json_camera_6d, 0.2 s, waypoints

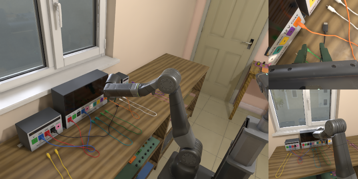R -158 75 1298, -15 55 82, 99 4 15, 33. Base. Camera 851, 11 -85 -52
{"arm": {"position": [-0.158, 0.075, 1.298], "rotation": [-0.055, -0.835, 0.548, 0.988, 0.035, 0.153], "gripper": 0.033}, "base": [0.000, 0.000, 0.000]}

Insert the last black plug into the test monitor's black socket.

{"arm": {"position": [-0.128, 0.061, 1.330], "rotation": [0.010, -0.830, 0.557, 0.993, 0.074, 0.092], "gripper": 0.033}, "base": [0.000, 0.000, 0.000]}
